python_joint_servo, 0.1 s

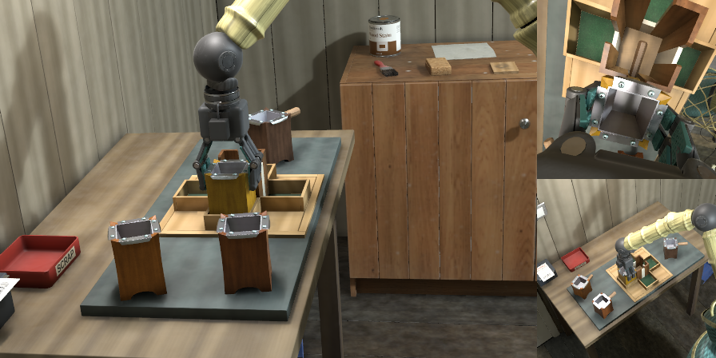R joints 146 18 12 104 -30 -48 128, 738 -252 113, 1 0 -100, -96 28 -1, 80. Torso joints 518. Camera 776 1277 727, -7 -92 -38, -99 10 -8
arm.servo_j([2.552, 0.311, 0.217, 1.815, -0.522, -0.839, 2.239])
arm.gripper.move(0.080)
torso.move(0.518)

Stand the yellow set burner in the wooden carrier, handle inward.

arm.servo_j([2.551, 0.311, 0.217, 1.814, -0.522, -0.838, 2.238])
arm.gripper.move(0.098)
